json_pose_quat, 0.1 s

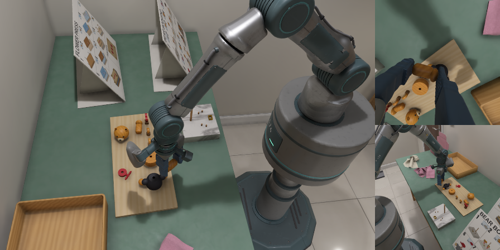R 577 193 104, 1 0 -100, 72 70 1, 51. Base. Camera 585 723 970, -8 -63 -77, -100 6 5
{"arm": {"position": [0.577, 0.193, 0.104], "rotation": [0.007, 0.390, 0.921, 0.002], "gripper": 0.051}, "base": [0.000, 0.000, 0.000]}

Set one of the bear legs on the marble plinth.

{"arm": {"position": [0.533, 0.156, 0.106], "rotation": [0.005, 0.241, 0.970, -0.001], "gripper": 0.042}}
